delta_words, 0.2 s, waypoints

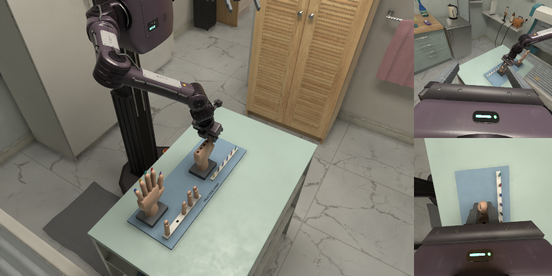R 17 966 949, 19 94 29, 84 0 -55, 19. L 150 588 1316, 22 41 -89, -96 -5 -26, 110. Base. Camera 1107, 0 71 70, 100 0 0

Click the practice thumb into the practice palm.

R down 6 tipaway 0 close 19 L right 0 B500500500
